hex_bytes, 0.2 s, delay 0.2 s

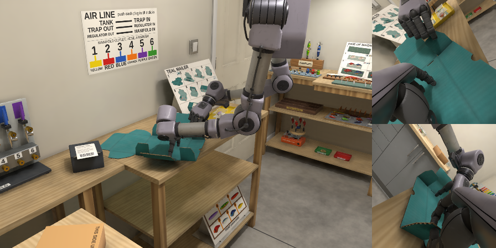R 50 588 1353, -31 95 -8, -45 -22 -87, 0, tips 15 37 108, 21 49 109, 5 44 71, -11 40 63, -27 38 57. L -58 622 1232, -9 99 4, -21 2 -98, 64, tips 15 7 125, 25 -100 126, 5 -44 65, -12 -42 57, -28 -39 52. Base. Camera 638, 0 38 93, 100 0 0

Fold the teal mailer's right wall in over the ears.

779823810800800800FFF8008008007FF7F57F28008017DC7FF8017E97FF8007EB8008008008008008007DC80D82F7F580D7DA7F580080681B800800800800800800800800800
